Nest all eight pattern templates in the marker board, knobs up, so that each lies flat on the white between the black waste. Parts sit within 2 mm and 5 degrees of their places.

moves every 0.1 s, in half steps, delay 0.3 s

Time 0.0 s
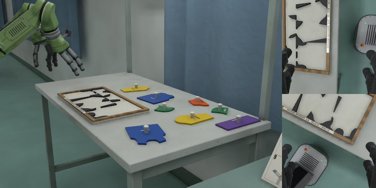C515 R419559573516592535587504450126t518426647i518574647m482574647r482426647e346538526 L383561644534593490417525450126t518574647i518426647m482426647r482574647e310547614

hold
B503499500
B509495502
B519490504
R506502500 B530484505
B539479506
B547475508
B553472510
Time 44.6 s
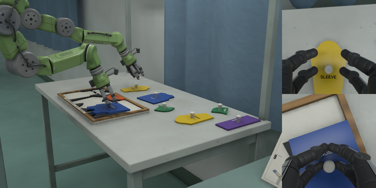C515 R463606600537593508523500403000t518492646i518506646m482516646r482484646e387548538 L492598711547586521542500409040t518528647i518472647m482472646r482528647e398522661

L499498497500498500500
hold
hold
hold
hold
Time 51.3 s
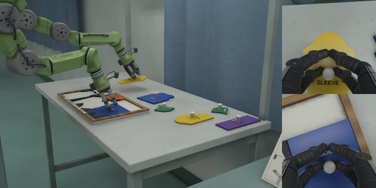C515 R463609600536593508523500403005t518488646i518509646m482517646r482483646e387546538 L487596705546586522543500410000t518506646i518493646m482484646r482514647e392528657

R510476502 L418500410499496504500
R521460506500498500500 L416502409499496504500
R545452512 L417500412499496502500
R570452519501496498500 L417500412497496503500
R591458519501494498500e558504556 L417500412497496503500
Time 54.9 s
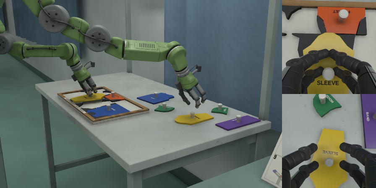C515 R556601579539588525554500416035t518474647i518525647m482526647r482474646e457527554 L432606647539589524552500414000t518506646i518493646m482484646r482514647e332539631

R496522500t500505500i500494500m500495500 L496510500
R496506499t500505500i500494500m500495500r500505500 L496506500
Rt500505500i500494500m500495500r500505500 L496504500
Rt500505500i500494500m500495500 L497502501
R496498500t500505500i500494500m500495500r500505500
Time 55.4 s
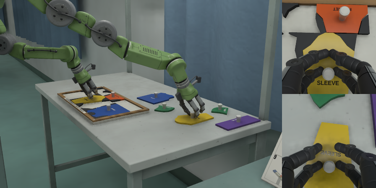C515 R557612579539588525554500416019t518482647i518517647m482519647r482480646e462522554 L433609647539589524552501414000t518506646i518493646m482484646r482514647e332540631

Rt500505500i500494500m500500499r500499500
Rt500505500i500494500r500499500
Rt500505500i500495500
Rt500505500
Rt500502499i500495498m500496499r500505498
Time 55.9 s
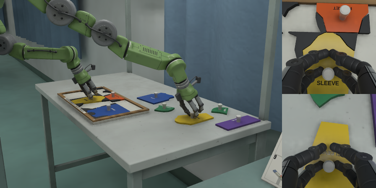C515 R556612579540588525554500416003t518490647i518508647m482516647r482483647e463522554 L433609647539589524552500414000t518506646i518493646m482484646r482514646e332540631

Rt500507496i500487493m500488496r500513495
Rt500502498i500494497m500495499r500506498
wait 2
R496494500
R497486501t500502499i500496498
R497476501
R497460501
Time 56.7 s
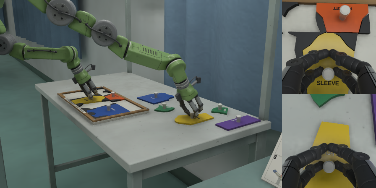C515 R556612579540588525554500416000t518492646i518505646m482515646r482484646e463522555 L433609647539589524552500414000t518506646i518493646m482484646r482514646e332540631

R496450500e476518495
R496442500e478516496
R496444499e484510496
R496464499i500497498
R497484501
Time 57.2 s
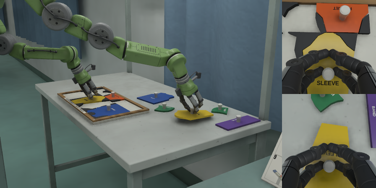C515 R556605579540588525554500416000t518492646i518505646m482515646r482484646e459525554 L433609647539589524552500414000t518506646i518493646m482484646r482514646e332540631

hold
hold
hold
Rt500502499
R496496500 Li500503499
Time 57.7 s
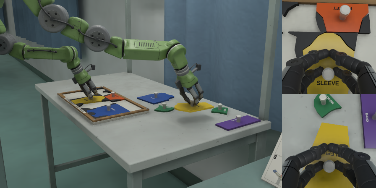C515 R556598579540588525554500416000t518492646i518505646m482515646r482484646e456527554 L433609647539589524552500414000t518506646i518493646m482484646r482514646e332539631

R476490513503502499500 Lt500510503i500492503m500496502r500505502
R448480530503504499500 L497500501t500540507i500462507m500469505r500532505
R417482551501506498500 Lt500562502i500438502m500451502r500551502
R398486563501508498500 L496502500t500555497i500442497m500445498r500557498
R386496571501506498500 L493506502m500452491r500550491
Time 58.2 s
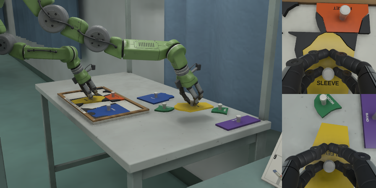C515 R555597580540588525553500415000t518492646i518505646m482515646r482484646e454528554 L433609647539589524552500414000t518507647i518492646m482484647r482514646e332539631

R386496571501504498500 L497498501t500512496m500475492r500526492
R385498569 L500476504i500496498m500495498r500505498
R384498566 L502456507m500505502r500495502
R383500563503498499500 L505438521500496500500
R382500561503496499500 L509432533500494500500e512492496
